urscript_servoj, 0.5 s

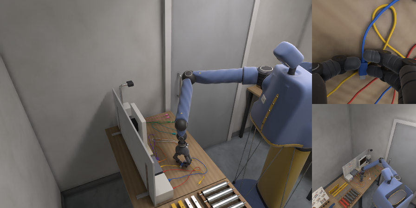R joints 86 20 -114 95 -58 -1 20, 719 30 8, -4 15 -99, -80 58 13, 6, tips 0 -18 158, 15 7 160, -15 15 160. Torso joints 793. Base. Camera 974 1208 1389, -4 -83 -56, -100 7 -3
servoj([1.5002, 0.3417, -1.9832, 1.6505, -1.0050, -0.0220, 0.3577])
rq_move(245)
set_thumb([0.000, -0.018, 0.158])
set_index([0.015, 0.007, 0.160])
set_middle([-0.015, 0.015, 0.160])
set_torso([0.793])
set_base([0.000, 0.000, 0.0000])

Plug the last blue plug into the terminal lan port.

servoj([1.5784, 0.4128, -1.9274, 1.7014, -1.0719, 0.0313, 0.5030])
rq_move(255)
set_thumb([0.000, -0.001, 0.148])
set_index([0.015, -0.006, 0.152])
set_middle([-0.015, 0.001, 0.152])
set_torso([0.789])
set_base([0.000, 0.000, 0.0002])
